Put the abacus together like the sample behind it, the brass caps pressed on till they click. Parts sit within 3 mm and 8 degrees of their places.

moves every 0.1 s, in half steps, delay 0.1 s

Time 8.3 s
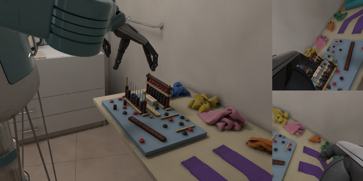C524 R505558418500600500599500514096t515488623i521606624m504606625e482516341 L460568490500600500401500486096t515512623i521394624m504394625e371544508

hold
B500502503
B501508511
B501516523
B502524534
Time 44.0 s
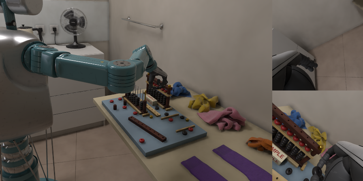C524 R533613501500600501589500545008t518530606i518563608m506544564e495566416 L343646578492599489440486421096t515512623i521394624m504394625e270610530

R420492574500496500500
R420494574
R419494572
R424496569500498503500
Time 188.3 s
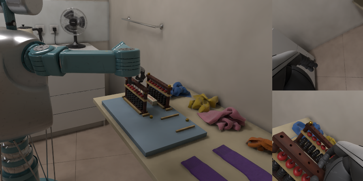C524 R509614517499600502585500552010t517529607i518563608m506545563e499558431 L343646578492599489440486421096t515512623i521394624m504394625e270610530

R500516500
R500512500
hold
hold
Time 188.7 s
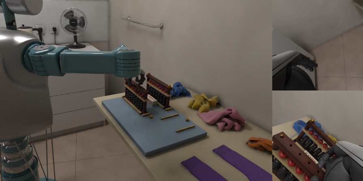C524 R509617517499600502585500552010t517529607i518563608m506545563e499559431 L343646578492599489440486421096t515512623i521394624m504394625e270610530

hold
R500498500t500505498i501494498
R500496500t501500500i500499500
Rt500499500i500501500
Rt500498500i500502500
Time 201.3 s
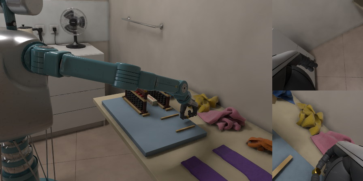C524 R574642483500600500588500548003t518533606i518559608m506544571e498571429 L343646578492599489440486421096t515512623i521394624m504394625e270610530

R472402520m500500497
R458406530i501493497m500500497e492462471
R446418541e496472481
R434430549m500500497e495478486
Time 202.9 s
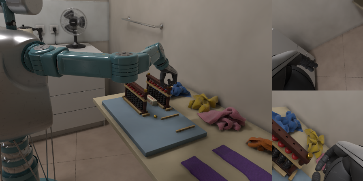C524 R548610501500600500588500548000t517537606i519557608m506543574e497560422 L343646578492599489440486421096t515512623i521394624m504394625e270610530

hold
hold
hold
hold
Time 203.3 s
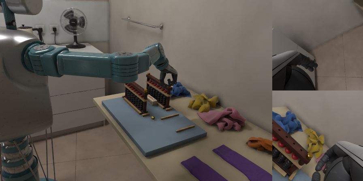C524 R548610501500600500588500548000t517537606i519557608m506543574e497560422 L343646578492599489440486421096t515512623i521394624m504394625e270610530

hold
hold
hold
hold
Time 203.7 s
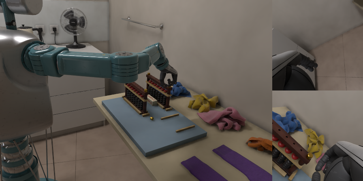C524 R548610501500600500588500548000t517537606i519557608m506543574e497560422 L343646578492599489440486421096t515512623i521394624m504394625e270610530

hold
hold
R491508491499498498500t500497501i499504500
R482518481495496496500t500491502i499509500
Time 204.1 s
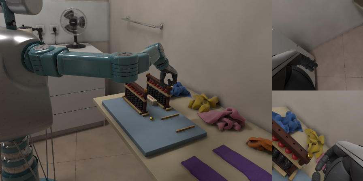C524 R548610501500600500588500548000t517537606i519557608m506543574e497560422 L343646578492599489440486421096t515512623i521394624m504394625e270610530

R467532464490490493500t500490501i499511500
R455544451486486490500i499508500
R448554444482482488500t500495500
R445562443481480487500t500498499
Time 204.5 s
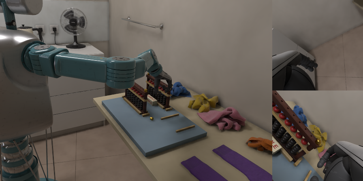C524 R541618493507599492583499555013t517527607i517568608m506543574e495562415 L343646578492599489440486421096t515512623i521394624m504394625e270610530

R451570451481480487500
R460574460481480487500
R473572472485482489500
R483562483487486492500
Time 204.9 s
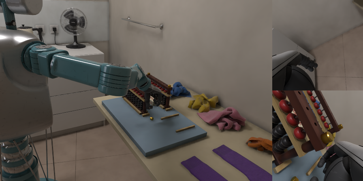C524 R531633482519596480574499567014t517526606i517568608m506543574e491565406 L343646578492599489440486421096t515512623i521394624m504394625e270610530

R491538491492494496500
R497514500
hold
R500500500500500500500
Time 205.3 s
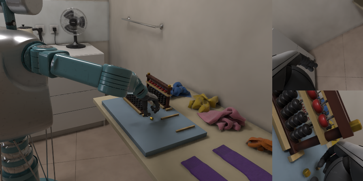C524 R530639481523595477571500570014t517526606i517568608m506543574e491567407 L343646578492599489440486421096t515512623i521394624m504394625e270610530

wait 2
R500508500498500497500
R501518502495502496500
R503528500495502496500
R502530499
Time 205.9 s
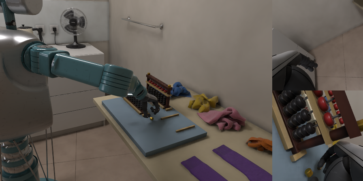C524 R530642481525594475572500570014t517526606i517568608m506543574e492567408 L343646578492599489440486421096t515512623i521394624m504394625e270610530

R499526498
R499522498
hold
hold
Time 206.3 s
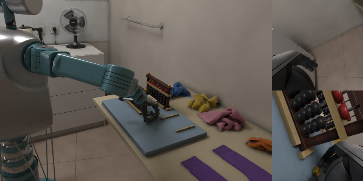C524 R530647480525593474572500570014t517526606i517568608m506543574e493568411 L343646578492599489440486421096t515512623i521394624m504394625e270610530

hold
hold
hold
R500502503
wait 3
Rt500505500i500495500
hold
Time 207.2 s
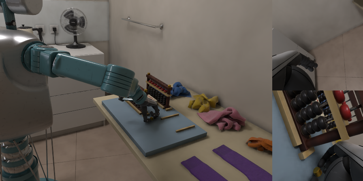C524 R530647481525593474572500570014t517526606i517568608m506543574e493568411 L343646578492599489440486421096t515512623i521394624m504394625e270610530

Ri501495500
Ri501495500
Rt500501500i501495500
Rt500501500i500495500
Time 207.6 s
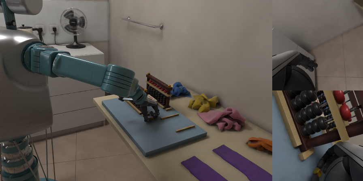C524 R530647481525593474572500570007t518531606i518564608m506543574e493568411 L343646578492599489440486421096t515512623i521394624m504394625e270610530

R499502498t500502500i500495500
Rt500503500i500495500
Rt500499500i500499499
Rt501501499i501497498
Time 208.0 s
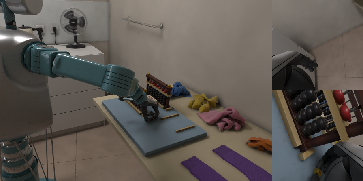C524 R530647481525593474572500570004t517532606i518560608m506543574e493568411 L343646578492599489440486421096t515512623i521394624m504394625e270610530

Rt501503498i501495497m501500497
Rt501505498
Rt500502499i500497499m500500497
Ri500498500m500500497
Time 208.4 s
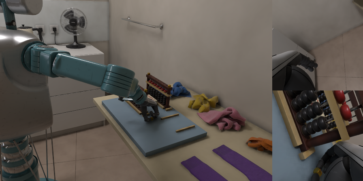C524 R530647481525593474572500570003t518533606i518559607m507543571e493568411 L343646578492599489440486421096t515512623i521394624m504394625e270610530

Rm500500497e497508495
Rm500500497
Rm500501498e497510495
Ri501497499m500501498
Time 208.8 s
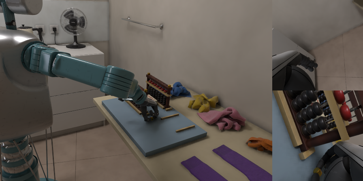C524 R530647481525593474572500570003t518533606i518560608m506543568e492569410 L343646578492599489440486421096t515512623i521394624m504394625e270610530

Rt500502499i501496499m500501498e497510495
Ri501496498m500501498
Rm500501498e496516498
Rt500503498m500500498
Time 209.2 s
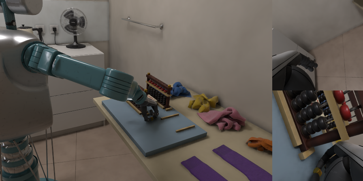C524 R530647481525593474572500570004t518533606i519559608m506545565e492572409 L343646578492599489440486421096t515512623i521394624m504394625e270610530

Rt500501499i500498499m500500499e494514492
Ri500497499m500499500
Rm500500502e495516496
R500500500t500502499
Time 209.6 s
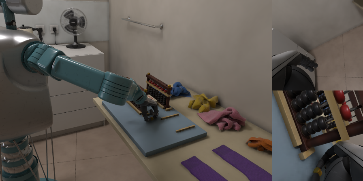C524 R530647481525593474572500570004t518533606i518560607m506545564e491574409 L343646578492599489440486421096t515512623i521394624m504394625e270610530

R500492497504502502500t500501499
R500480497509502506500
R499476496516504513500
R498482497525506519500m500499501
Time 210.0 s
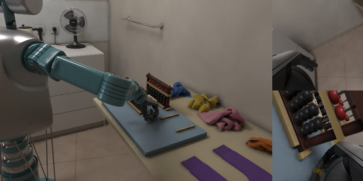C524 R530645480523594477572499569004t518533606i518560608m506545566e490573407 L343646578492599489440486421096t515512623i521394624m504394625e270610530

R497486495529508521500
R494488495531508522500
R491492494531508522500
R490496493531508522500
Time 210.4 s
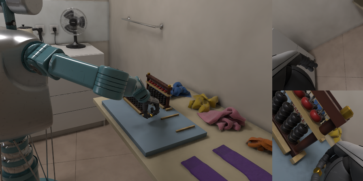C524 R529642480508600495576497565003t518533606i518560608m506544567e488566402 L343646578492599489440486421096t515512623i521394624m504394625e270610530

R490498493531506522500
R490498493529506521500
R490500493529508521500
R490502493531508522500
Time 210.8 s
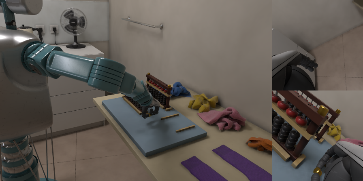C524 R526641480492598517580496560003t518533606i518560608m506544567e485559398 L343646578492599489440486421096t515512623i521394624m504394625e270610530

R490504493531508522500
R490506493529508521500e503480508
R491508494529508521500e513476518
R492512496529506521500e516482526
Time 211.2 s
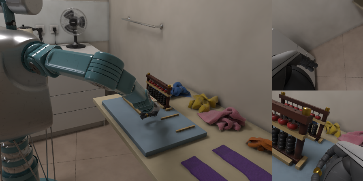C524 R523642479479590539584496554003t518533606i518560608m506544567e485556398 L343646578492599489440486421096t515512623i521394624m504394625e270610530

R495514496529508521500e513502518
R494520495528508522500
R495522496522504517500
R498524497511502509500
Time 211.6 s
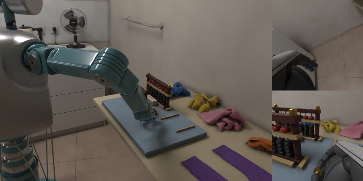C524 R521644479468575558587499549003t518533606i518560608m506544567e487556402 L343646578492599489440486421096t515512623i521394624m504394625e270610530

R499514498
R500506500
hold
hold
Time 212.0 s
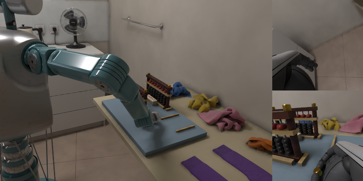C524 R521647479466571562588500548003t518533606i518560608m506544567e488560401 L343646578492599489440486421096t515512623i521394624m504394625e270610530

Rt499500500
R502498499i500499500
Rt500499500i500501500
hold
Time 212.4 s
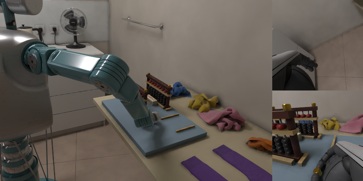C524 R521647478466571562588500548004t518533606i518560608m506544567e488560401 L343646578492599489440486421096t515512623i521394624m504394625e270610530

Rt501498500i500502499
Rt501497501i500502500
R500494500492500496500t500495501i499505500
R500488500483500490500t499495500i499506500m500500504
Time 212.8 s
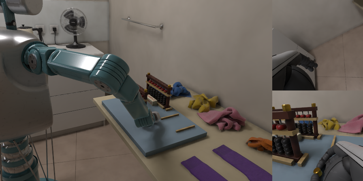C524 R521647478466571562588500548007t518531606i518562608m506544567e488560402 L343646578492599489440486421096t515512623i521394624m504394625e270610530

R500488500482500488500m500500505
R500492497483500490500m500500506
R506494498483502490500
R502494499484502492500
